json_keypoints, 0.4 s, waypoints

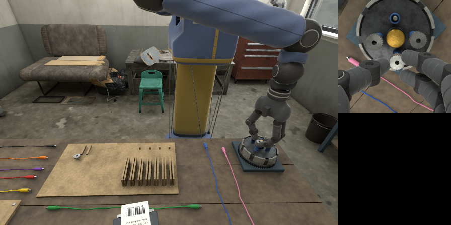R 730 148 128, 1 -1 -100, 80 61 0, 14, tips 0 -18 177, 15 18 178, -15 18 177. Base. Camera 1229 -190 579, -82 -1 -57, -2 100 1
{"arm": {"points": [729.0, 149.2, 247.9, 716.7, 138.2, 127.9, 743.7, 158.7, 128.0], "thumb": [0.0, -18.1, 176.5], "index": [15.2, 18.4, 178.2], "middle": [-15.2, 18.3, 177.5]}, "base": [0.0, 0.0, 0.000]}

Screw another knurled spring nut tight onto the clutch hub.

{"arm": {"points": [731.4, 148.5, 250.0, 728.2, 128.0, 130.0, 737.0, 168.0, 130.0], "thumb": [0.0, -22.6, 176.6], "index": [15.2, 20.7, 178.3], "middle": [-15.2, 20.3, 177.5]}}
